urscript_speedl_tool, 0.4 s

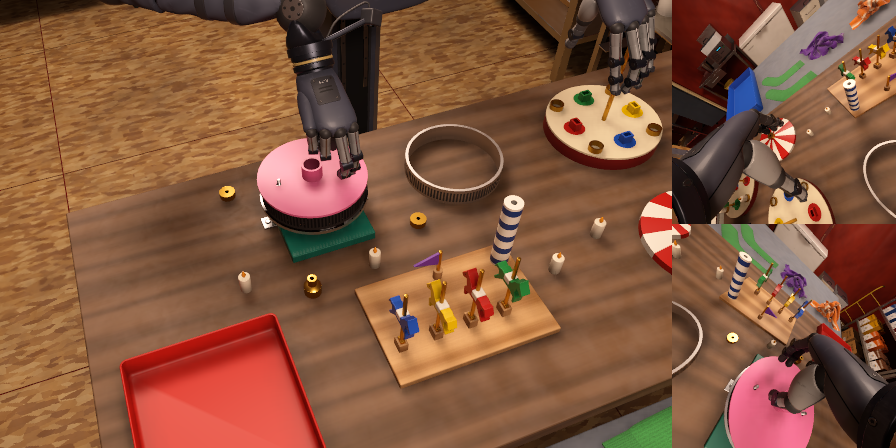R -9 703 745, 0 100 0, 35 0 -94, 46, tips 15 16 124, 24 77 125, 7 77 125, -10 40 66, -22 39 59. L 362 585 807, 0 100 0, -36 0 93, 96, tips 15 12 123, 21 -106 124, 4 -106 125, -13 -107 122, -28 -104 102. Base. Camera 833, -1 76 65, 100 2 0

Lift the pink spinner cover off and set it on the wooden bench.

speedl(in_tool([-0.078, -0.051, 0.013, 0.00, 0.00, 0.00]), a=5) # right
rq_move(134) # right
set_thumb([0.000, 0.000, 0.000]) # right
set_index([0.000, 0.000, 0.000]) # right
set_middle([0.000, 0.000, 0.000]) # right
set_ring([0.000, 0.000, 0.000]) # right
set_little([0.000, 0.000, 0.000]) # right
speedl(in_tool([0.000, 0.000, 0.000, 0.00, 0.00, 0.00]), a=5) # left
rq_move(0) # left
set_thumb([0.000, 0.000, 0.000]) # left
set_index([0.000, 0.000, 0.000]) # left
set_middle([0.000, 0.000, 0.000]) # left
set_ring([0.000, 0.000, 0.000]) # left
set_little([0.000, 0.000, 0.000]) # left
set_base([0.000, 0.000, 0.000])
